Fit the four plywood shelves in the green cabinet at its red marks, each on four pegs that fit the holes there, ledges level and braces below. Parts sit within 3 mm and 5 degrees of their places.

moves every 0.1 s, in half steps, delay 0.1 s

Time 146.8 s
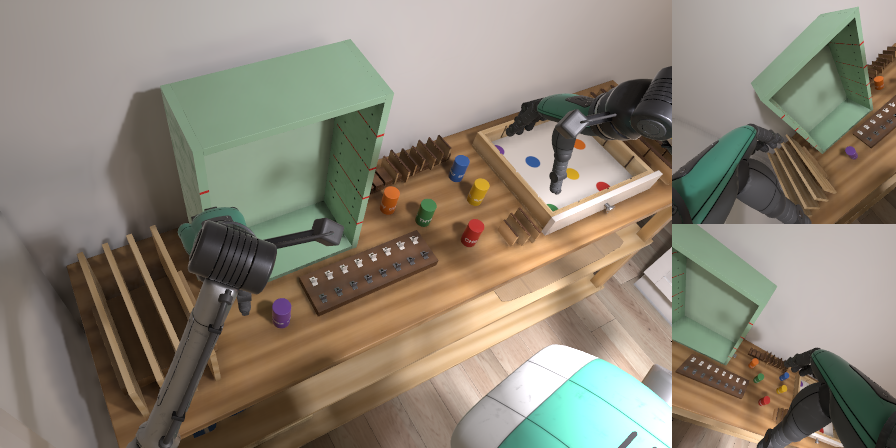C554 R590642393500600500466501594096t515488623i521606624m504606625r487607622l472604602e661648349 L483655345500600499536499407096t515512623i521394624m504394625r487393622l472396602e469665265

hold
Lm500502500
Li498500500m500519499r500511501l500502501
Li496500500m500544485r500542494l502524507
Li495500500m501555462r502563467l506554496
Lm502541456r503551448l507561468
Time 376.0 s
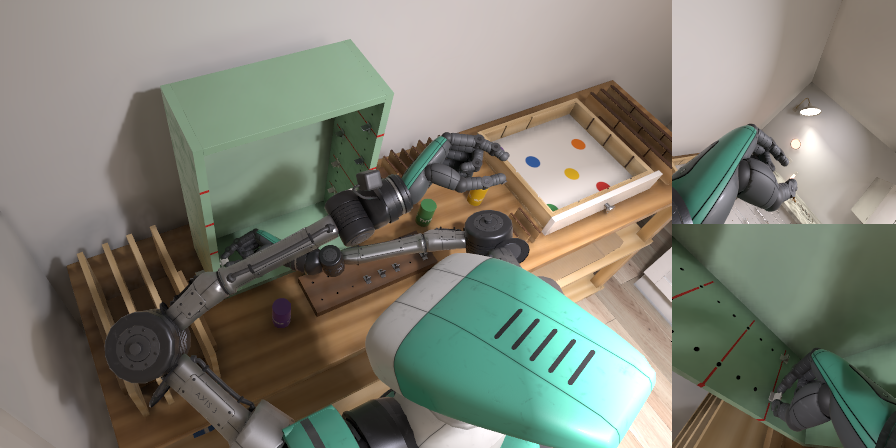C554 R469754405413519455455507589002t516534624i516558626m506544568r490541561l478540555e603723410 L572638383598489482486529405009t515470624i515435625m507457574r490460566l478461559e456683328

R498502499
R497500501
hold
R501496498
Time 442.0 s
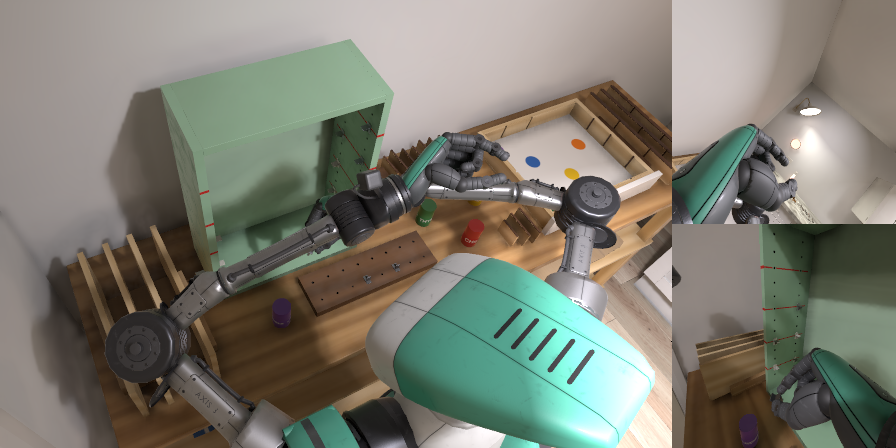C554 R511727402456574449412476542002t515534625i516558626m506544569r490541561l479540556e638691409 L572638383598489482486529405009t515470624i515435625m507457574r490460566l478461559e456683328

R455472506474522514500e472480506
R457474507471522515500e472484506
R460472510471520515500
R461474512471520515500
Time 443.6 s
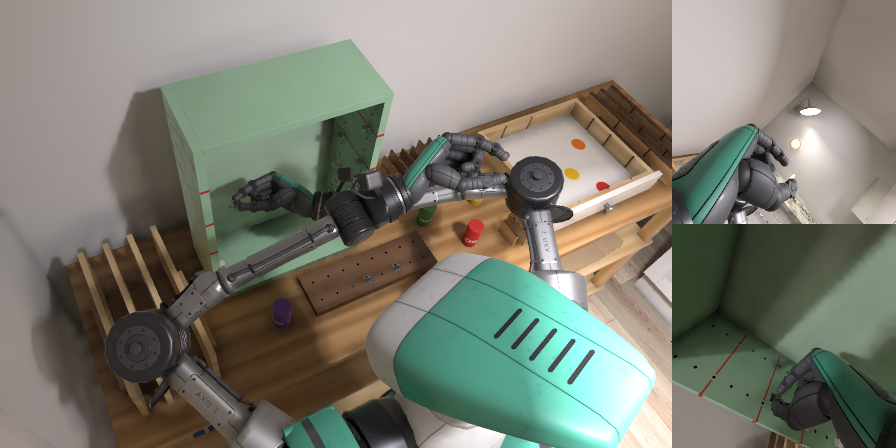C554 R476707409412498453453508588002t516534624i516557626m506544568r490541561l479540555e610685413 L572638383598489482486529405009t515470624i515435625m507457574r490460566l478461559e456683328

R478498486
R490498493
hold
R501500498t499504499
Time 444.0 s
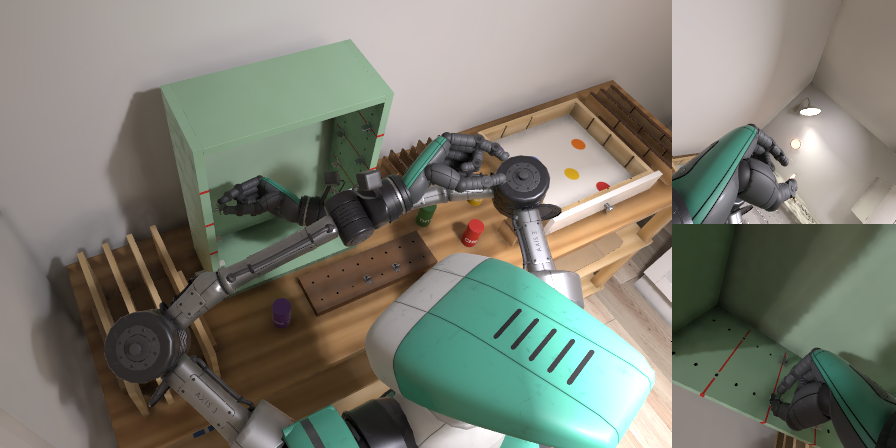C554 R471706406412496453453509588002t516534624i516557626m506544568r490541561l479540555e605684412 L572638383598489482486529405009t515470624i515435625m507457574r490460566l478461559e456683328

hold
hold
hold
R497500498501504503500
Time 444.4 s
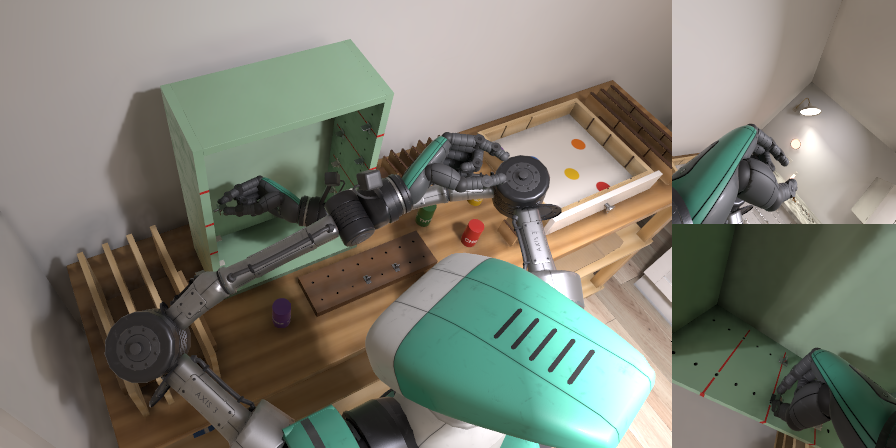C554 R471706406412497453453509588002t515534624i516557626m506544568r490541561l479540555e605684412 L572638383598489482486529405009t515470624i515435625m507457574r490460566l478461559e456683328

R494500494501506506500
R494500494
R495498497
hold
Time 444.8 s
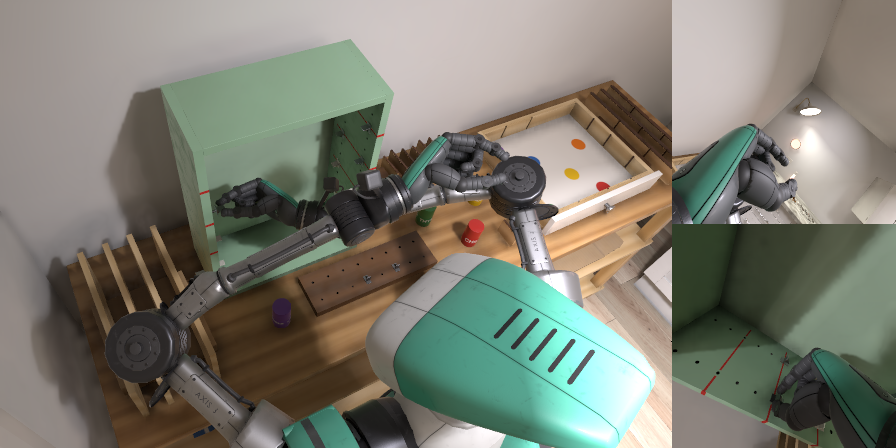C554 R470706405411495456455507589002t515534624i516557626m506544568r490541561l479540555e603684412 L572638383598489482486529405009t515470624i515435625m507457574r490460566l478461559e456683328

hold
R500500500
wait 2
R498500499499502502500
R497502498497504501500
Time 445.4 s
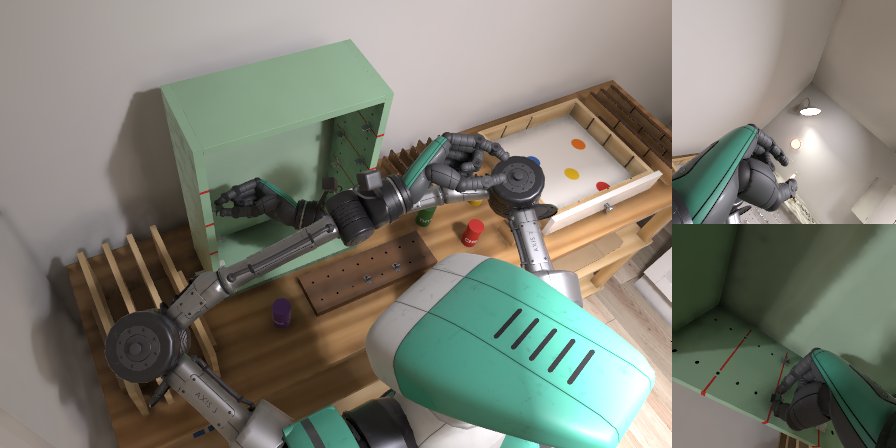C554 R469706405410495456455507589002t515534624i516557626m506544568r490541561l479540555e603684412 L572638383598489482486529405009t515470624i515435625m507457574r490460566l478461559e456683328

R497500498497502501500
hold
R500500500
R500502500t501505499
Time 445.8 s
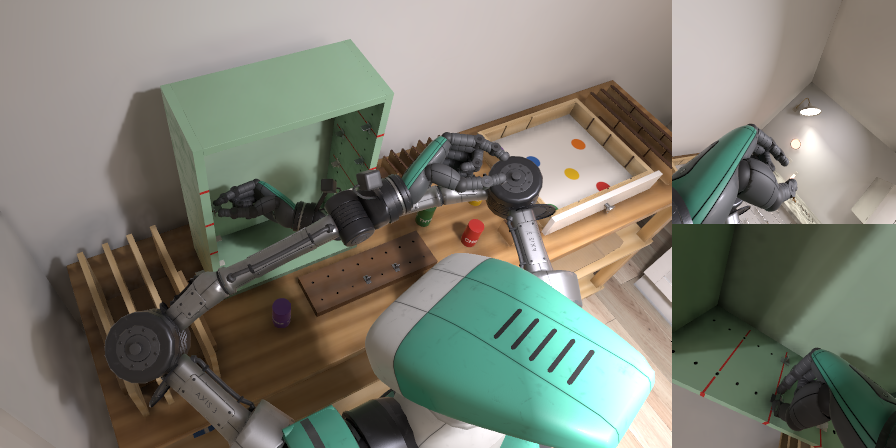C554 R469706405410493457457508590002t515534624i516557626m506544568r490541561l479540555e602684412 L572638383598489482486529405009t515470624i515435625m507457574r490460566l478461559e456683328

hold
R498498499
hold
hold
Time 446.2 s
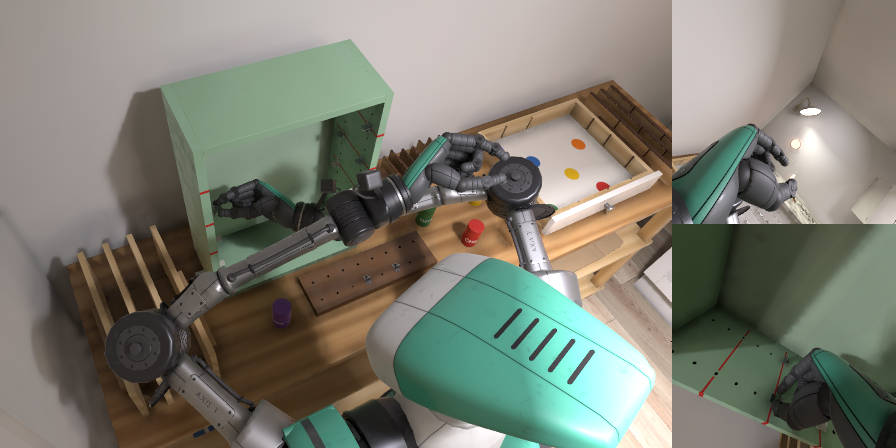C554 R469707405410493457457508590002t515534624i516557626m506544568r490541561l479540555e602685412 L572638383598489482486529405009t515470624i515435625m507457574r490460566l478461559e456683328

hold
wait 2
R497500498502500501500
R493500496502502504500
R492500494
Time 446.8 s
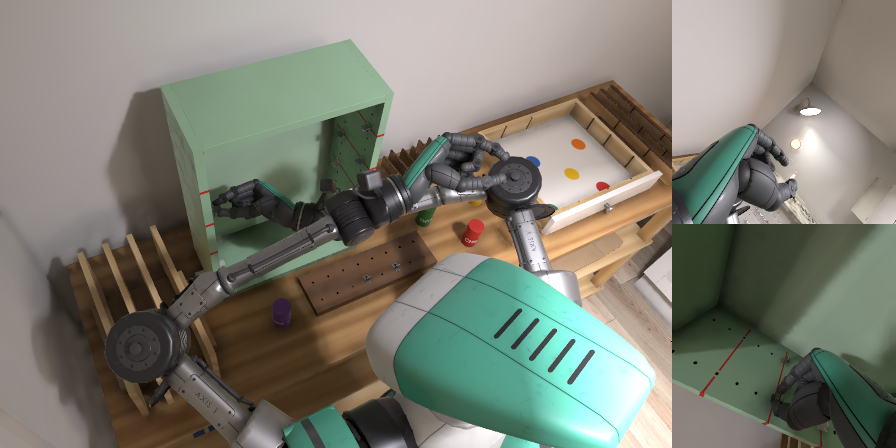C554 R468707405410493457457508590002t515534624i516557626m506544568r490541561l479540555e601685412 L572638383598489482486529405009t515470624i515435625m507457574r490460566l478461559e456683328

R493498496
R495498497
hold
hold
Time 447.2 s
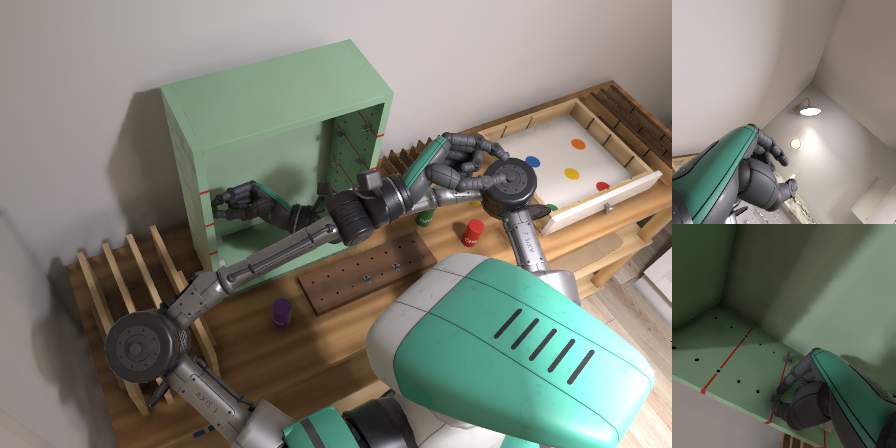C554 R467706404410492458457506590002t515534624i516557626m506544568r490541561l479540555e599685412 L572638383598489482486529405009t515470624i515435625m507457574r490460566l478461559e456683328

hold
Rt500502499i500498499
Rt500501500i500501500
Rt500499500
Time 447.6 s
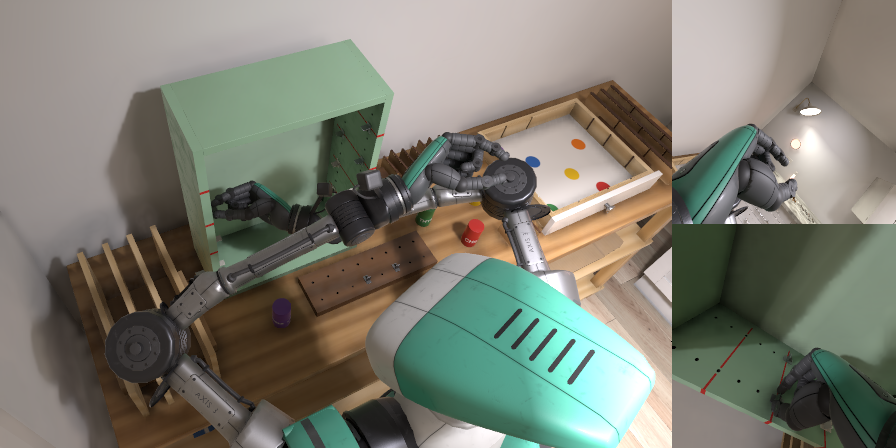C554 R467707404410492458457507590003t515533624i516557626m506544568r490541561l479540555e599685412 L572638383598489482486529405009t515470624i515435625m507457574r490460566l478461559e456683328

Rt500498500i500502500
Rt500498500i500502500
Rt500497500i499503500
Rt500496500i499506500m500500502r500500502l500500502
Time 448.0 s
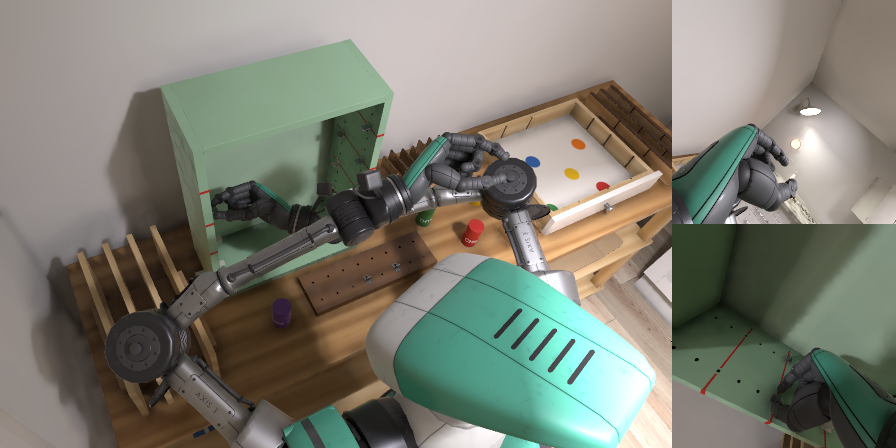C554 R467707404410492458457507590006t515531625i516560626m507544568r490541561l479540555e599685412 L572638383598489482486529405009t515470624i515435625m507457574r490460566l478461559e456683328

Rt500498500r500499503
Rm500501503l500500502
Rt500501500i500501500m500500502r500500502l500500502
R504500501m500500502r500500502
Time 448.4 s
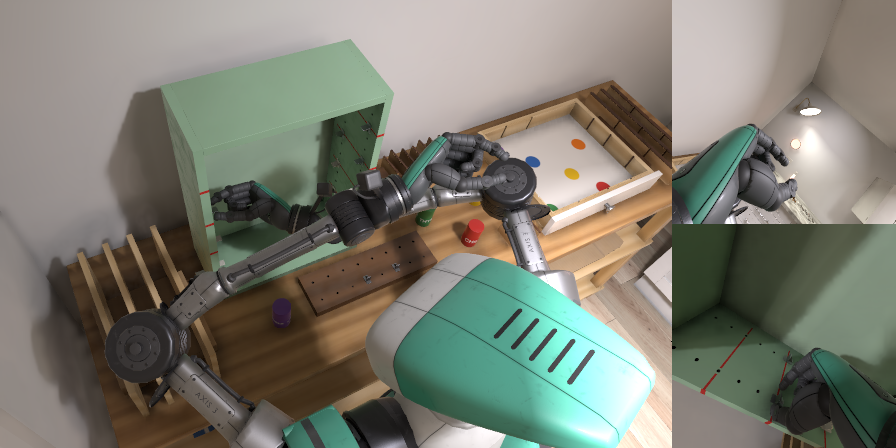C554 R467707404410492458457507590011t515529625i515565626m507544571r490540564l478540557e599685412 L572638383598489482486529405009t515470624i515435625m507457574r490460566l478461559e456683328

R509500504m500500502r500500502
R519500508l500500501
R527498513m500500502
R540498519501500498500l500499501
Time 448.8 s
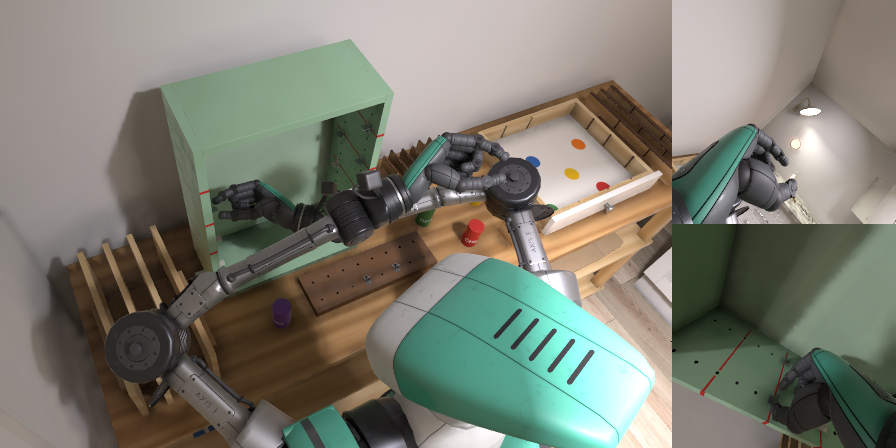C554 R469707405410492458457507590010t515529625i515565626m507544573r490540566l478540559e601686412 L572638383598489482486529405009t515470624i515435625m507457574r490460566l478461559e456683328

R554500524504498498500
R564504519510494492500l501499501
R566510505518488483500
R562512493523484479500
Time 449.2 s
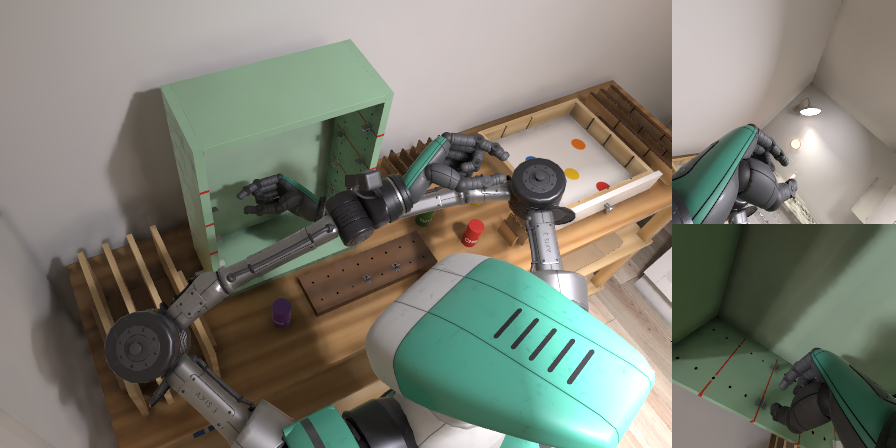C554 R482708410411499455455504589010t515529625i515565626m507544574r490540566l479539560e614686413 L572638383598489482486529405009t515470624i515435625m507457574r490460566l478461559e456683328

R562514486524482478500
R563518481525482476500
R564520480524482478500
R565520481523480477500
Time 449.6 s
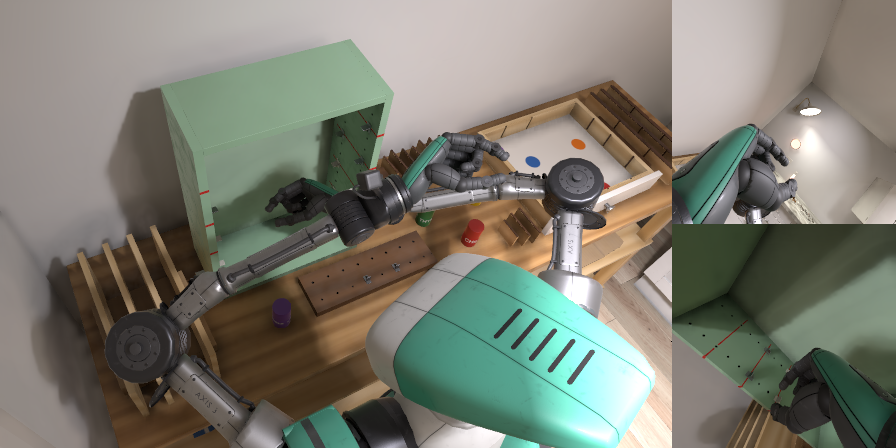C554 R496712406419523446444497583010t515529625i515565626m507544574r490540566l479539560e628681410 L572638383598489482486529405009t515470624i515435625m507457574r490460566l478461559e456683328

R567522482523480477500
R569526483524478478500
R570526484523478479500
R571528487523478479500
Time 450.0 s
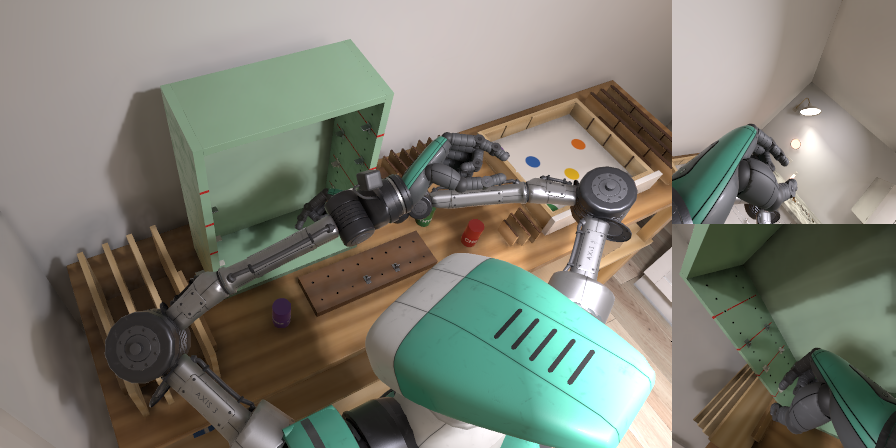C554 R511718402433545441432493573010t515529625i515565626m507544574r490540566l479539560e641680406 L572638383598489482486529405009t515470624i515435625m507457574r490460566l478461559e456683328

R570528491522476481500
R572532497521472483500
R573532502520470484500
R572532507519470486500
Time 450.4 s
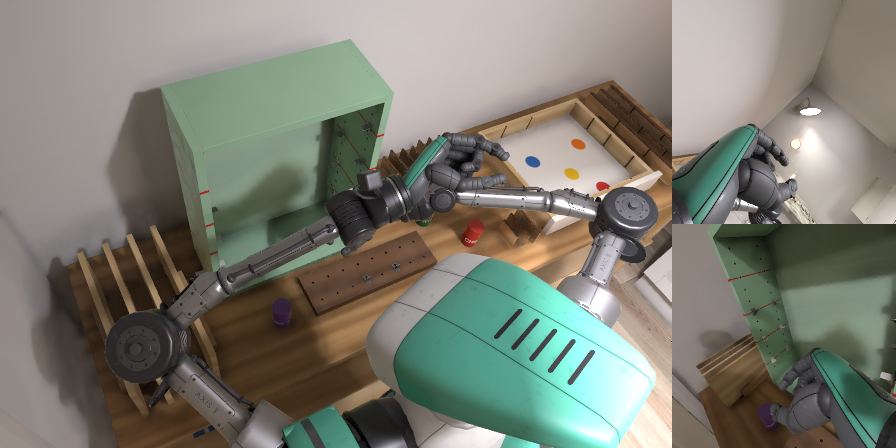C554 R528726401451563439419493558010t515529625i515565626m507544574r490540566l479539560e653688401 L572638383598489482486529405009t515470624i515435625m507457574r490460566l478461559e456683328

R570534513518470488500
R568536521517468489500e514512490
R563536527515466491500
R559534534516466494500
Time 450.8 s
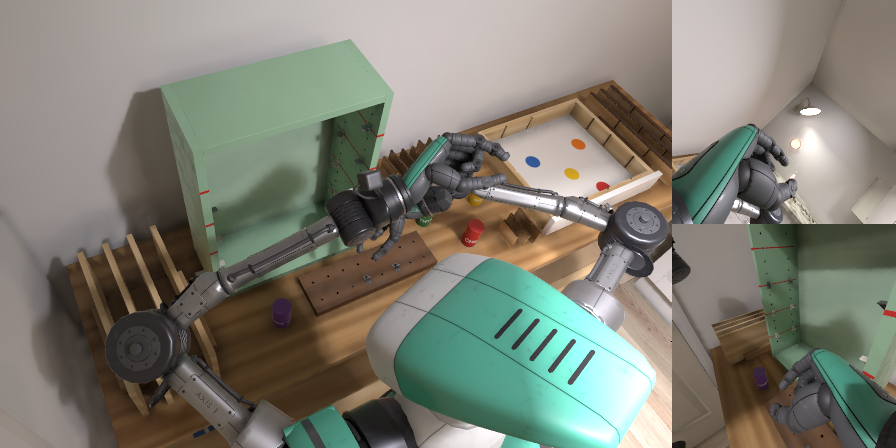C554 R544734404471574439407494537010t515529625i515565626m507544574r490540566l479539560e659693397 L572638383598489482486529405009t515470624i515435625m507457574r490460566l478461559e456683328

R554534538515464496500
R545534541515464496500
R536536543514466497500
R529536543513466499500
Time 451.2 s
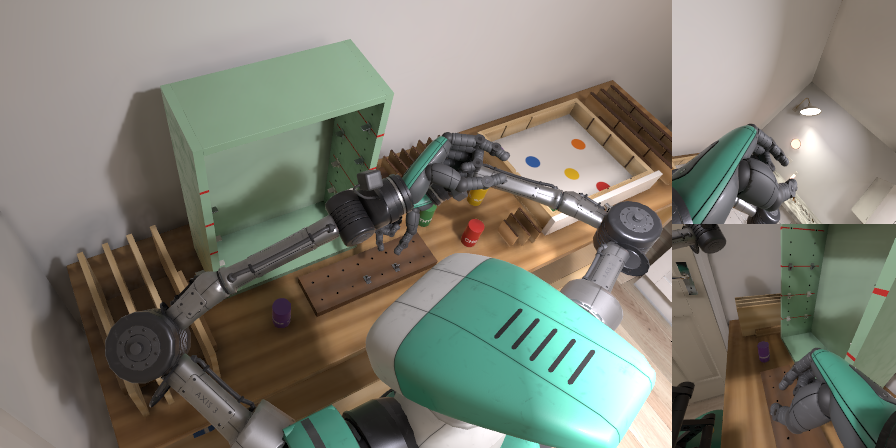C554 R556742413489581443401494511010t515529625i515565626m507544574r490540566l479539560e658695398 L572638383598489482486529405009t515470624i515435625m507457574r490460566l478461559e456683328

R523536544514464500500e461496527
R518538541514464500500
R513538538514466500500
R508538532514466500500
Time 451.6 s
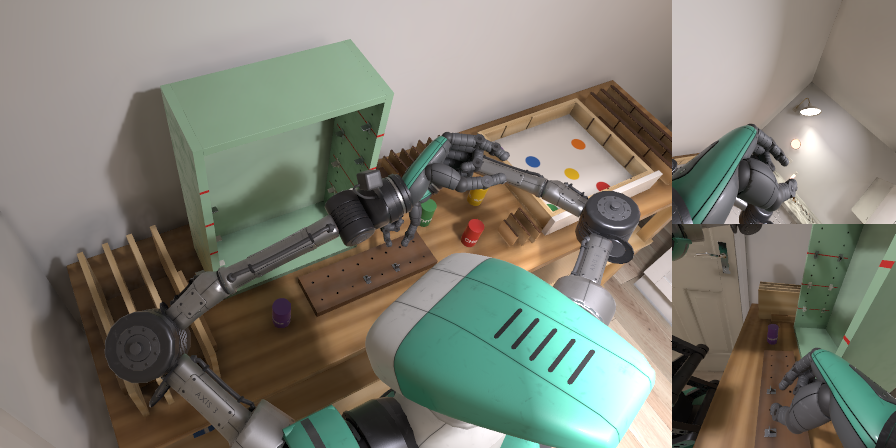C554 R561750422503586450402494484010t515529625i515565626m507544574r490540566l479539560e650695404 L572638383598489482486529405009t515470624i515435625m507457574r490460566l478461559e456683328

R502536523513466499500
R499540512510472499500
R500544500507482500500
R503540492504490501500
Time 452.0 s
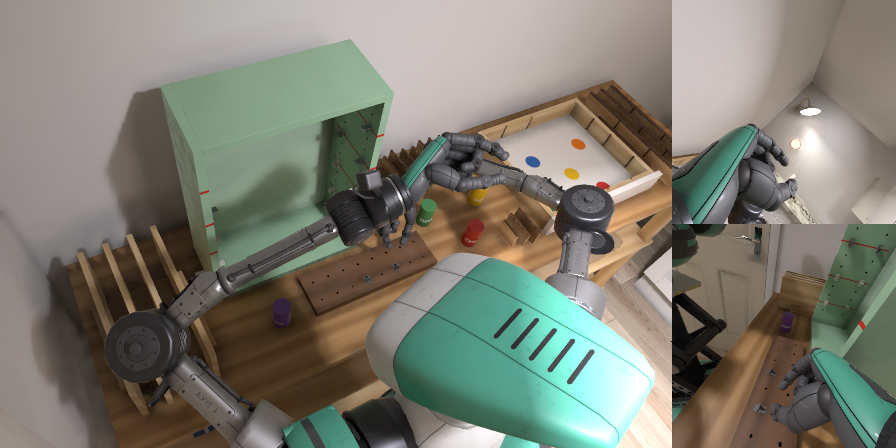C554 R562759427514590459408497462010t515529625i515565626m507544574r490540566l479539560e641697408 L572638383598489482486529405009t515470624i515435625m507457574r490460566l478461559e456683328

R504530491
R503518492500500500500e500498500
hold
R499500497
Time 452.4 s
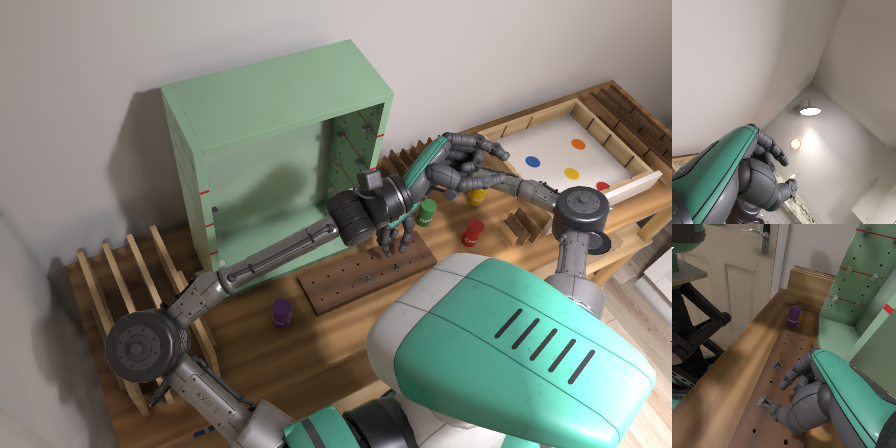C554 R563765425515590460409497459010t515529625i515565626m507544574r490540566l479539560e640699409 L572638383598489482486529405009t515470624i515435625m507457574r490460566l478461559e456683328

hold
hold
R507514490501500498500
R510528481502500497500
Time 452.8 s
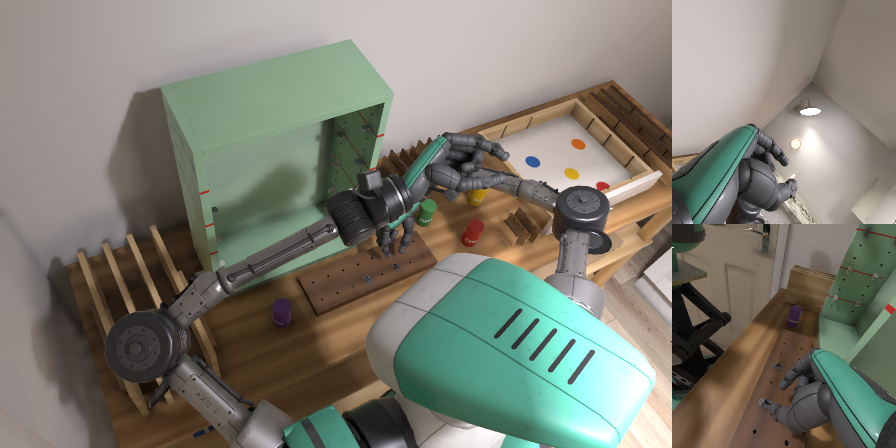C554 R563765425515590460409497459010t515529625i515565626m507544574r490540566l479539560e640699409 L572638383598489482486529405009t515470624i515435625m507457574r490460566l478461559e456683328

R512528479
R509522482
R507516490
R503508495
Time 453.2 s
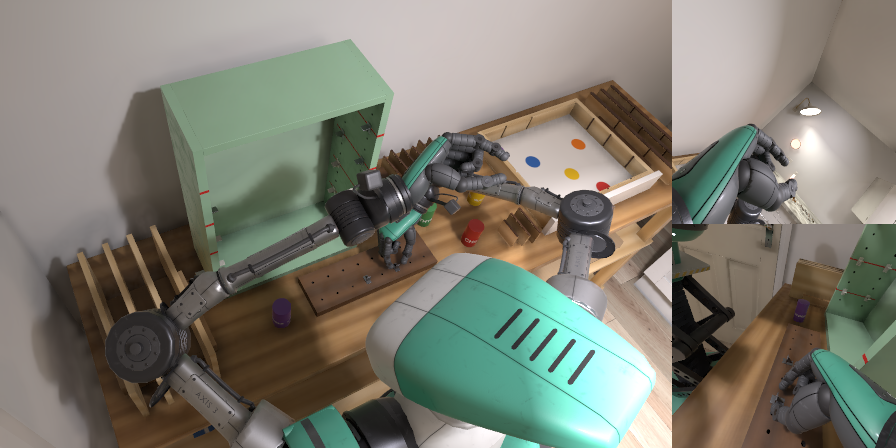C554 R565771420516591461409499459010t515529625i515565626m507544574r490540566l479539560e642700408 L572638383598489482486529405009t515470624i515435625m507457574r490460566l478461559e456683328

R502502497
hold
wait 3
R499500502
hold
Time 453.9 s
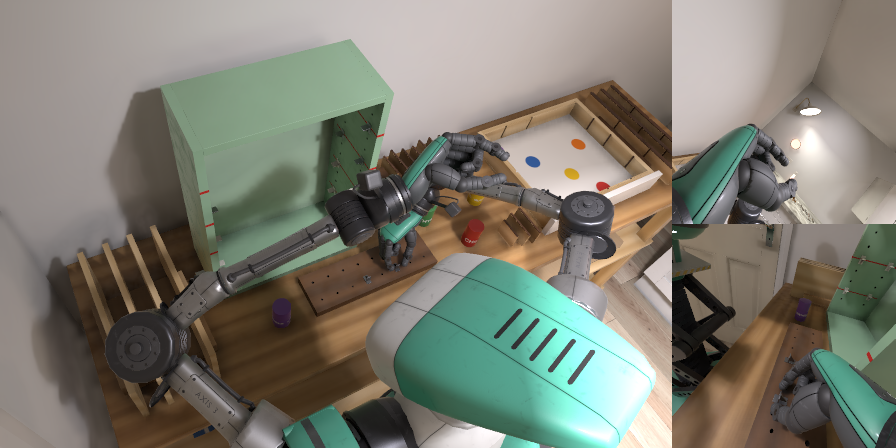C554 R566772420516591461409499459010t515529625i515565626m507544574r490540566l479539560e643701407 L572638383598489482486529405009t515470624i515435625m507457574r490460566l478461559e456683328

hold
hold
hold
R501498498
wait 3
Rt500506500i500493500
hold
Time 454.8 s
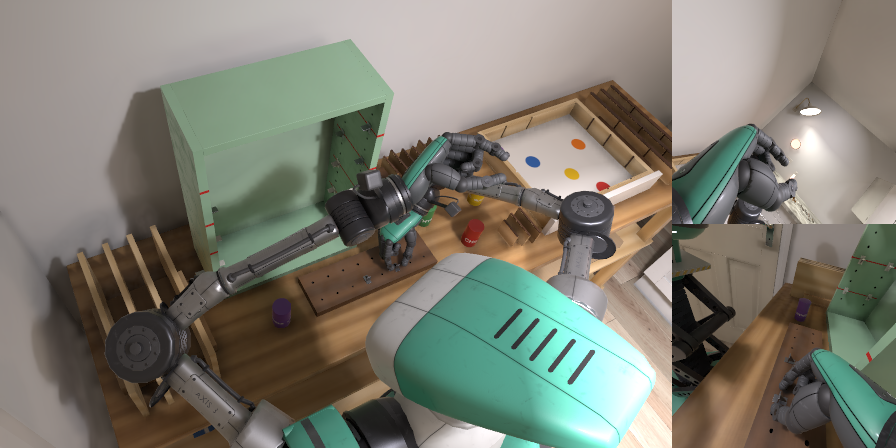C554 R566772420516591461409498459010t515529625i515565626m507544574r490540566l479539560e643701407 L572638383598489482486529405009t515470624i515435625m507457574r490460566l478461559e456683328

Rt500506500i501492500
Rt500505500i501493500
Rt500502499i501494498
Rt500505498i501492497m500500498r500500498l500500498
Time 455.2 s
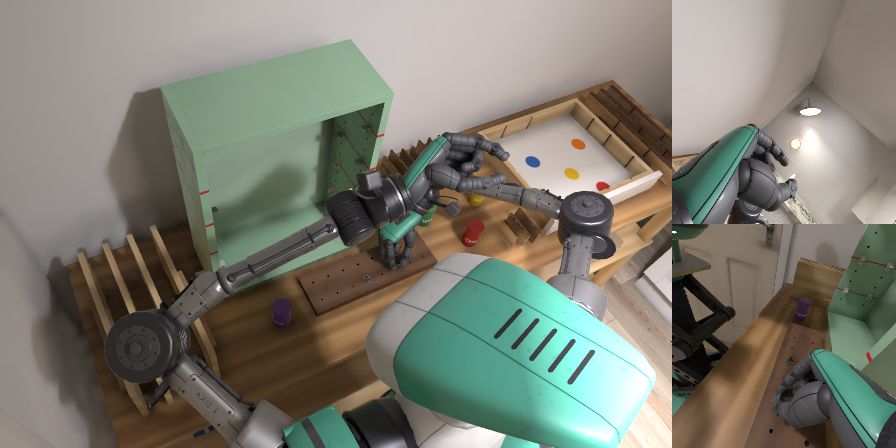C554 R565772420516591461409498459002t515535625i516559627m507544574r490540566l479539560e643701407 L572638383598489482486529405009t515470624i515435625m507457574r490460566l478461559e456683328

R500500500t501505498i501493497m500500497r500500497l500500497
Ri501494498m500500497
Rm500500497r500500497l500501498
hold
hold
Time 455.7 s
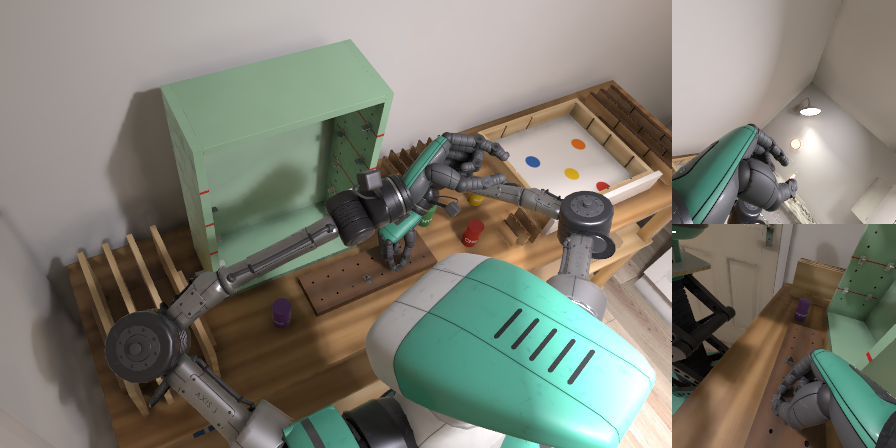C554 R565772420516591461409498459002t515535624i516558626m507544570r490540562l479539557e643701408 L572638383598489482486529405009t515470624i515435625m507457574r490460566l478461559e456683328

R500498500m500500498r500501499l500500499
R500496500
R500492500
R500492500
R501494498
